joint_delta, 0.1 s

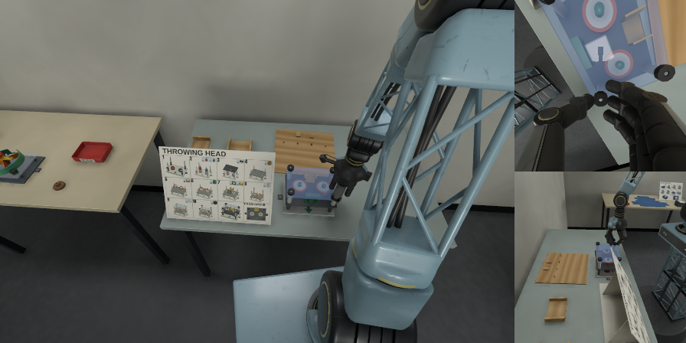R joints 15 21 -7 137 8 23 10, 462 -160 972, 0 1 -100, 78 -63 0, 21, tips 0 -22 176, 30 17 177, 0 22 178, -30 17 177. Torso joints 569. Base. Camera 15 194 1714, 61 -8 -79, -12 -99 0

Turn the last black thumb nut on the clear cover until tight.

R426504422501562502714484t500511496i500498499m500491497r500498499 B500500500
